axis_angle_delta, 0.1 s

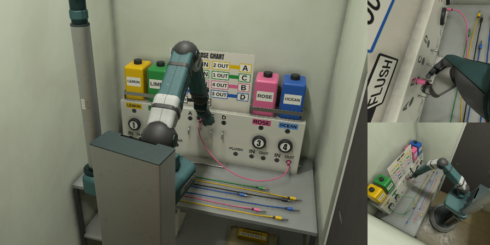R 697 130 257, 51 64 -58, 14 -72 -68, 11, tips 12 29 123, 15 66 125, 7 45 64. Base. Camera -812 -525 1072, 80 40 -45, 45 -89 1

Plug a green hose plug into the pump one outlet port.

position: -1.0 -0.6 0.9; rotation: -0.63 -0.33 0.70 0.7; gripper: 1.4; thumb: 0.2 -0.4 0.1; index: 0.0 0.1 0.0; middle: 0.0 -0.2 0.8
base: 0.0 0.0 0.0
